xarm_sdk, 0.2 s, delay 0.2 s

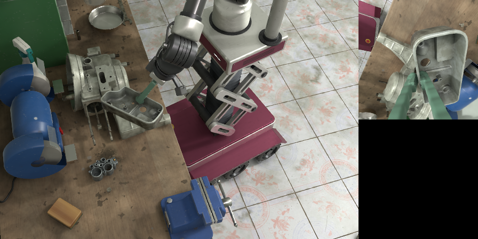R 551 244 238, 30 -30 -90, 85 52 11, 2. Camera 866 943 1244, -31 -47 -83, -86 51 3
arm.set_servo_cartesian([550.8, 244.5, 237.9, 173.3, 24.5, 118.9])
arm.set_gripper_position(15)

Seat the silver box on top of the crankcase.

arm.set_servo_cartesian([554.0, 177.5, 249.2, 172.6, 24.5, 101.6])
arm.set_gripper_position(0)
